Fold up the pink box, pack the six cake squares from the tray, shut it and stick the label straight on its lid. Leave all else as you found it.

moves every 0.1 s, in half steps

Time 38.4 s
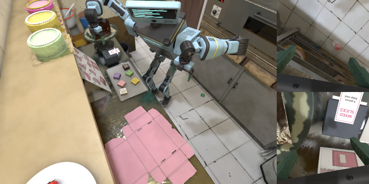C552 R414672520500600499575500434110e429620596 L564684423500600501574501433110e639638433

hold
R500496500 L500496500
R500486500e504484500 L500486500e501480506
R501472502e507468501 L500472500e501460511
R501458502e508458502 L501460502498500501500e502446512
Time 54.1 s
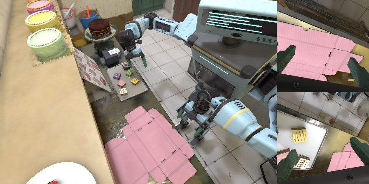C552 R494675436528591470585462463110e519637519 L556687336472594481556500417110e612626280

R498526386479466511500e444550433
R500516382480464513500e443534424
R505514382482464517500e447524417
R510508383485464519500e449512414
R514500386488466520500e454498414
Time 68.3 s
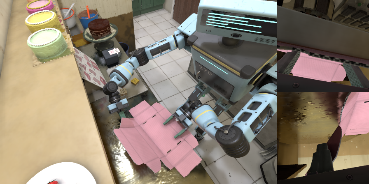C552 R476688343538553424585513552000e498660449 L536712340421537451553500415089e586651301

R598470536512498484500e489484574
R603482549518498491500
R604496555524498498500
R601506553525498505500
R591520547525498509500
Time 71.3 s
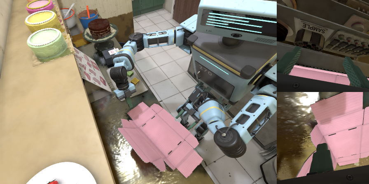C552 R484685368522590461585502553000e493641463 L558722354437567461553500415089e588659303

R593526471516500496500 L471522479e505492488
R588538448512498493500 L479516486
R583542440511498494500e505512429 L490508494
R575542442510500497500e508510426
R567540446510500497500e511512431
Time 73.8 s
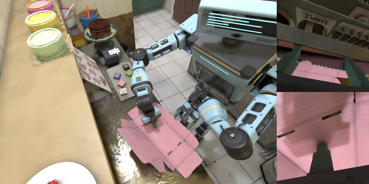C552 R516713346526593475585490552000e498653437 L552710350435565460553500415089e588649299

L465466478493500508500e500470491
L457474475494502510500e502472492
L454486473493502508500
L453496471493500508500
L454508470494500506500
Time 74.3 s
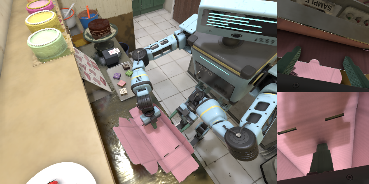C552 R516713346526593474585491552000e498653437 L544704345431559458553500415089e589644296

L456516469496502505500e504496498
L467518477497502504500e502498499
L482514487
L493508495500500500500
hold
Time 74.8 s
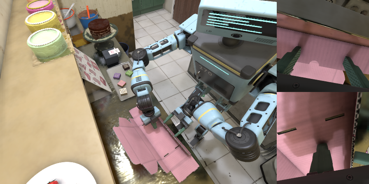C552 R516713346526593474585491552000e498653437 L536706340429554456552500415089e590643296

hold
L492514493
L488520490
L499510498504500495500
L514494509508500489500
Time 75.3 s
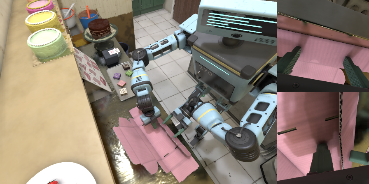C552 R516713346526593474585491552000e498653437 L535707340429555456553500415089e590644296

L527486517512500484500e505480493
R504516507 L534486521513500482500
R501492511e496486502 L538492525516500478500
R500458513 L542498528517500473500
R497420511 L545508528523500463500
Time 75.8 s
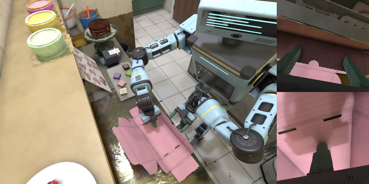C552 R516710347526593475585490552000e497651438 L545704345441572463553500415089e592640294

R497408520503498501514 L546514527527504456490
R503428548509498509500 L540494511515526460500e532466471
R513458579516498517528 L533470494502548470479e544438463
R518482602520498521500 L530456484497560477500e555430464
R521496607521498523540 L530454480497562477492
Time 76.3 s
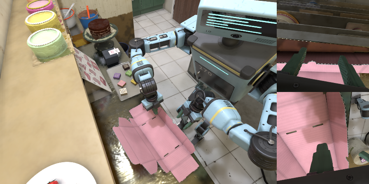C552 R518694363516597485585494553000e494639447 L555700347461590483525493403067e602629286

R521504600520498521500e494472540 L526464472497562477500
R519504587519500519530 L522474465495562478496
R512502566515500515500 L519486458494564476500
R507502544510498510500 L515494451494564476496
R503502523 L512500446494564476500
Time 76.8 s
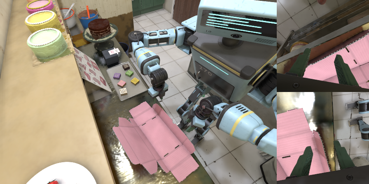C552 R522694382501600498585500553045e493634455 L560694339474597497472490405051e618619278

R502502508503500501500 L512504442492564477496
L513506439493564479500e528494492
L513506439495562478500e518492495
L509504450494552480500
L507502462494540485500
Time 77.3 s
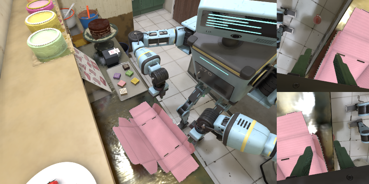C552 R522695384500600500585500553045e493635455 L564695322496600501421498439047e625618277

L505500479498522492500
L502502492499508498497
L500502500500502500497
hold
hold
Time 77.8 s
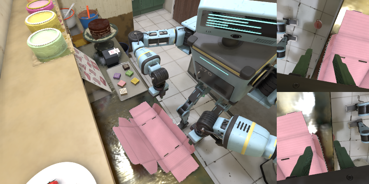C552 R522694384500600500585500553045e493634455 L564695319500600500415500448044e625618276

hold
hold
hold
R501500502
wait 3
R499518494 L499518494
R498538488 L498538488
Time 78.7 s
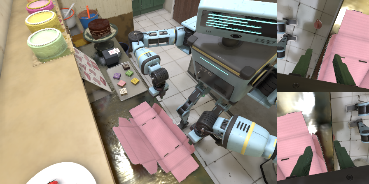C552 R522696384500600499585500553045e493635455 L564696319500600500415500448044e625619276

R496552484 L498552483499500498500
R495554482500502500500 L498554483
R497546486e503518485 L499546485498500501500
R497534490500500500460 L501534488498500501460
R497518495500500500460 L499518494498500501460
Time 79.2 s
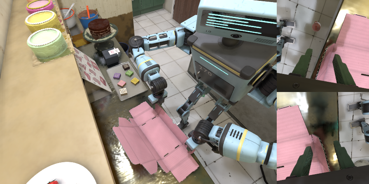C552 R521708380500600500585500552044e493641451 L563708315500600500415500448043e624625276

R500506500500500500460 L500508500500500500460
R500500500500500500471 L500500500500500500472
hold
hold
hold
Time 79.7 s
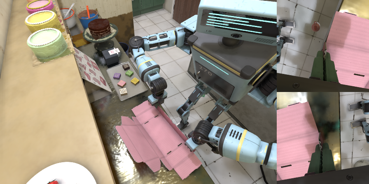C552 R521708380500600500585501552002e493641451 L563708315500600499415500448003e624625276

hold
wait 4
L500504500
R495504496498500501500 L493502495499500503500
R487502493497500504500 L486500491497500506500
R482500487497500506500 L480498488496500509500
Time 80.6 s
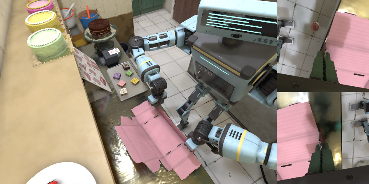C552 R520708379498600499585502552002e493641451 L562708314499600499415499448002e623625276

R480496488495496507500 L479496486494506510500
R482496487498470505500 L478494489496530505500e493488504
R481498485502444504500 L476496490496556500500e487490505
R481498481504432503500 L476498493495568498500e483494507
R485500481505430502500 L476500497496570497500e481496508
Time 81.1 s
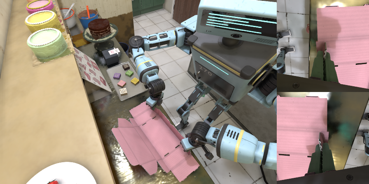C552 R515707375494600496563507577002e493639449 L556708312495600496402494480002e621624277

R488496477505430502500 L474496498495570498500
R492504477505430502500 L476502502495570498500
R494502476505428502500 L475500504495570498500
R496500475505428502500 L474498507495572498500
R498500476505430502500 L476500510495572498500
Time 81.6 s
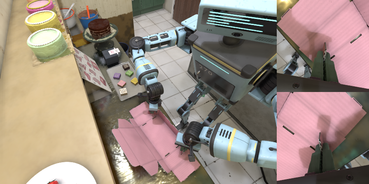C552 R513707369494600496509504600002e495637443 L550707312495600496407496537002e615624279

R501500477505430502500 L480500513495570498500e476494510
R507500478505428502500e502492474 L483500516495570498500e479492511
R508500482505432502500e505490475 L486498516495568498500e481498508
R507498487503450501500e505492484 L490498510496550500500e489498506
R503502496503476501500 L496500502498524501500
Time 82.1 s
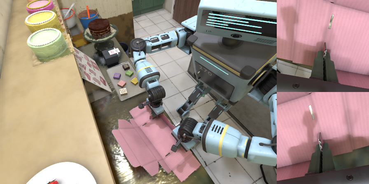C552 R514706363494600496449501586002e496636437 L545707317495600496447500585002e609623282

R496504509502516499500 L506502490501484502500
R488502520498552496500 L513502482502450504500
R489502526498568496500 L518500479502434504500
R493502529498570496500 L521500480504430503500e526494489
R497502529498570496500 L525500482505428504500
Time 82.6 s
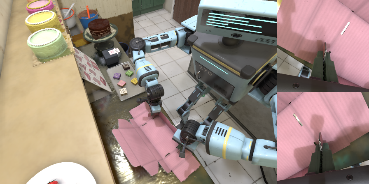C552 R513707366494600496484503599002e495637441 L548707314495600496419498559002e613624280

R499500528498568496538e494500523 L524500485504432503538
R500502518499544498500 L514500492504458503500
R499500507 L505500497501484502500
hold
hold
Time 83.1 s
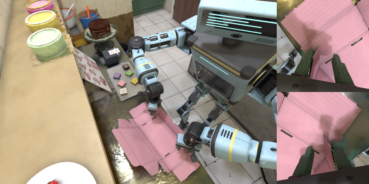C552 R512707370494600496516505599040e494637445 L551707312494600496405496530040e617624278

hold
R503498501 L501496502
R503480501 L501478502
R501458502 L503458501
R496442502 L501444497e512468501
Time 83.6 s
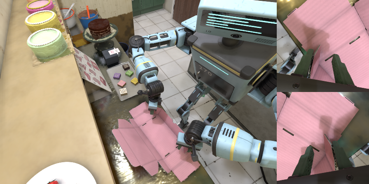C552 R513702370494600497516504599040e494635445 L551703312494600496405496530040e618622278

R490440498499504498500 L495442491502498499500e512470501
R472460494494518489500 L483460477512482501500e514488497
R454484490489534479503 L472484460523466501503
R433504486485546472500 L458502443532454501500
R417506481483552468500 L448506432535448502500
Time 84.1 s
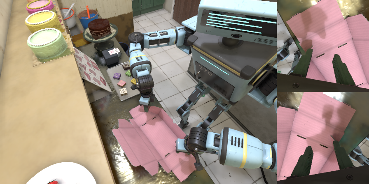C552 R506694369503600491534507594043e493634451 L547694306494600506401493513043e621621277

R408508481483556468500e499526523 L444508425538444503500
R407506479481556469500e500524518 L443508426538444503500
R413504481482554471500e501524511 L446508429533446503500
R421506483483548473500e502524504 L452506435529452503500
R441504486487536480500 L462504450523464501500
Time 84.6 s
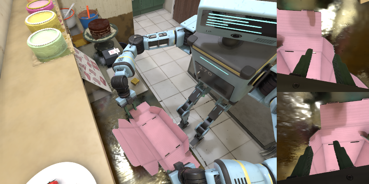C552 R482695364522592469576503565043e493641455 L531696287482593534408496462043e617631278

R459502490491524487500 L473502467516476500500
R481500494494512494500 L487502484507488501500
R495500498
hold
hold
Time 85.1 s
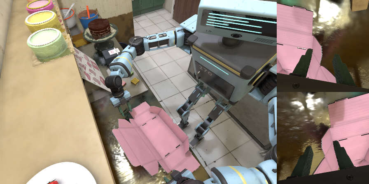C552 R475696362525588460585500552043e493643455 L526696281476589540414500448043e614634279

R504518491 L498518508500498500500
R508536482 L493536517
R513550477503498501500 L491550525501498502500e493516504
R512550476501498502500 L488548524
R512544480 L493542522498498501500
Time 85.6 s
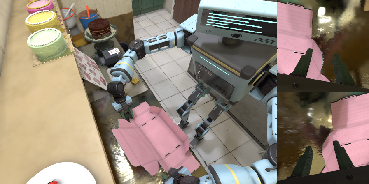C552 R477705358525588461585500553043e494648450 L525705286475588540415500447043e612638280

R509534486500500500460 L495532516500498500460
R504516491500498500460 L498516508500498500460
R503506496500498500463 L499508503500500500460
L500500500500500500473
hold
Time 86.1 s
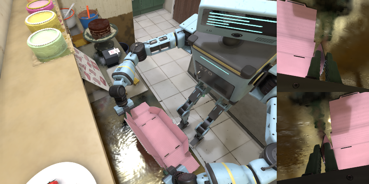C552 R479708356526588461584500555008e495649447 L525708288475588540416500446009e612640280

hold
hold
hold
R496520497 L495516498
R504516503504504498500 L503512505501498497500
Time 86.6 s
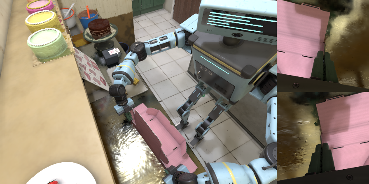C552 R479707356526588461583500555002e495649447 L525707288476588540416501446002e611639280

R514512509505504493500 L513508511503498494500
R524506515508502489500 L521504518507500492500
R531502520508504489500e496494514 L526498520506496490500
R530500518508528494500e494486535 L524496524503472494500
R525500514506552499500e492482549 L518496525498446496500e550464480
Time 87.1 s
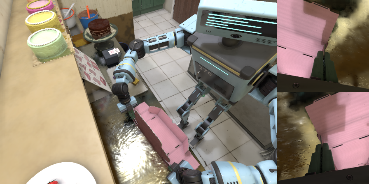C552 R484706360525589461591492541002e494648453 L530707292475589539425508434002e617637278

R524500512505562502500 L513494529496434497500e543454484
R524500507505564502500 L507494530497434499500e526444493
R520500503505558502500 L503494530497442499500e507446501
R520500499505552502500e499494503 L501494527497448499500e495448507
R519500497505548502500e501512497 L499496528498450501500e485450510
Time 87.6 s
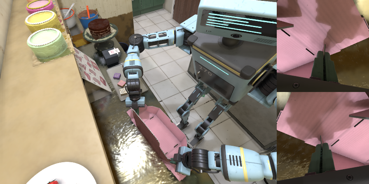C552 R489706361500590457599494488002e493643461 L533707299462591517472506404002e623624276

R518500495505548502500e502512490 L496496527498450501500e478456514
R515502494505548502500 L494496526498452501500e479478511
R516502492505548502500 L491496525497452499500e479506507
R517504489505552502500 L489498526497446499500e480522504
R516502487506558503500 L486498530497438499500e462518514
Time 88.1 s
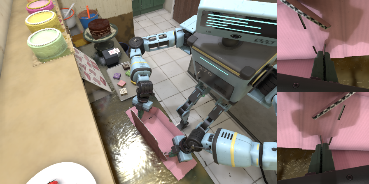C552 R493706359482591464585496448002e493645455 L532706305461592497515503401002e617620279

R513502482506564503500 L480496531497434499500
R513508482506566503500 L480502531496434497500
R509502484505552504500 L484498520497448499500
R504502491504530503500 L491500509500470500500
R494504506502490499500 L503500494503510501500e511494494
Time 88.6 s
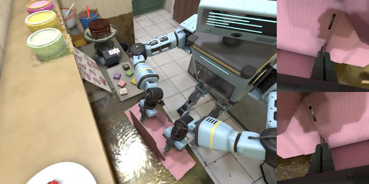C552 R496705355467592479552500415002e496646441 L528706312469592476559499420002e603622286

R484504520499452498500 L512498480504546503500
R478504527496434497500 L514498472505564504500
R476504524496432497500e491488568 L512498471505568504500
R475504518498438496500 L507500471505562504500
R477504512498442496500 L503500471505556504500
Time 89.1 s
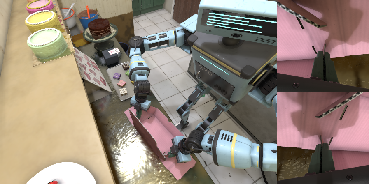C552 R490705360486591462590495457002e494645457 L531706305460592502506504400002e617622279

R481504510499452498538 L501500477503548505500
R489504506499472498500 L500500487502528504500
R496502502500490500500
hold
hold
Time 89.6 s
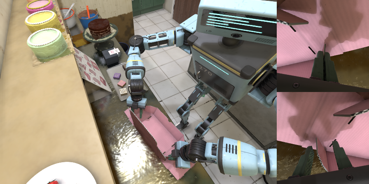C552 R488706361494591459596495474040e494645460 L531706302460591510489506401002e621624277

hold
R502494504 L500500500
R502474512
R502456521
R502450526
R504458525503492501520
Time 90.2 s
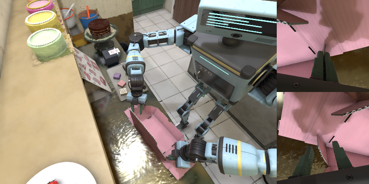C552 R489698365494591459596495474040e493642465 L531706302460591510489506401002e621624277

R503474523506468503500e499478514
R503492523509446509532e499484507
R503502523510434510500e499492503
R503508523513430511529 Le496494502
R503514523513428511500
